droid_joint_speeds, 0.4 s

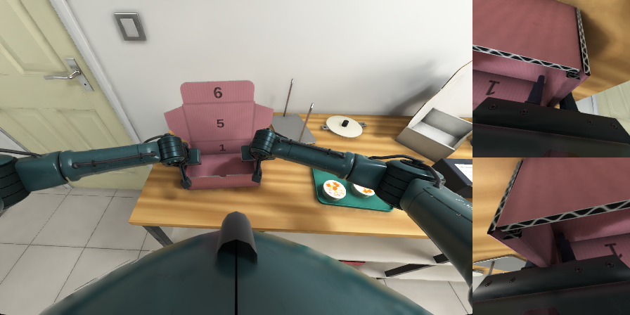R joints 58 23 -80 88 33 -73 64, 552 -71 23, 51 1 -86, -8 100 -4, 28. L joints 65 41 -91 102 35 -67 78, 529 172 31, 53 4 -85, -7 100 0, 28. Torso joints 449. Base. Head 0 49. Camera 104 0 535, 66 0 -75, 0 -100 0

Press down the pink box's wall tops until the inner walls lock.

[0.02, -0.05, -0.05, -0.01, -0.07, -0.12, 0.01, 0.75, 0.00, 0.00, 0.00, 0.00, 0.00, 0.00, 0.00, 0.75, 0.000, 0.000, 0.000, 0.000, 0.00, 0.00]
